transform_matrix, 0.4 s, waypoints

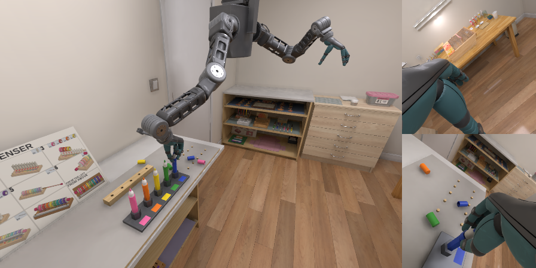R 84 -702 127, 1 0 -100, -12 99 0, 13, tips 15 32 124, 24 60 125, 6 61 125, -10 43 56. L 543 168 477, 0 0 -100, -100 0 0, 96, tips 15 12 123, 21 -106 124, 4 -106 125, -13 -107 122. Base. Camera 587 -1181 570, -53 73 -43, 81 59 -1
right matrix: -0.993 -0.121 0.007 0.084 -0.121 0.993 -0.001 -0.702 -0.007 -0.002 -1.000 0.127; gripper: 0.013; thumb: 0.015 0.032 0.124; index: 0.024 0.060 0.125; middle: 0.006 0.061 0.125; ring: -0.010 0.043 0.056
left matrix: 0.001 -1.000 0.000 0.543 -1.000 -0.001 0.000 0.168 0.000 0.000 -1.000 0.477; gripper: 0.096; thumb: 0.015 0.012 0.123; index: 0.021 -0.106 0.124; middle: 0.004 -0.106 0.125; ring: -0.013 -0.107 0.122
base: 0.000 0.000 0.000

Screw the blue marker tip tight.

right matrix: -0.934 -0.356 0.007 0.084 -0.356 0.934 0.001 -0.702 -0.007 -0.001 -1.000 0.126; gripper: 0.016; thumb: 0.015 0.030 0.124; index: 0.024 0.063 0.125; middle: 0.006 0.063 0.125
